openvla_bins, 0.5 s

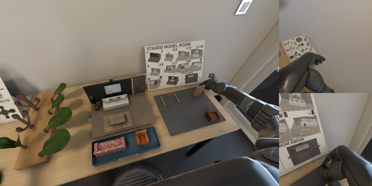R 436 -44 888, -46 25 85, 60 -62 51, 2, tips 16 38 123, 16 66 125, 7 44 71, -10 41 63, -21 40 57. L -533 141 255, 35 -80 49, 94 29 -19, 96, tips 15 12 123, 21 -106 124, 4 -106 125, -13 -107 122, -28 -104 102. Base. Head -14 50. Camera 665, 0 -64 -77

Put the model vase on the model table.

126 111 107 128 127 127 0 128 128 128 128 128 128 128 128 125 128 128 126 127 129 126 128 128 128 128 128 128 255 128 128 128 128 128 128 128 128 128 128 128 128 128 128 128 128 128 128 128 128
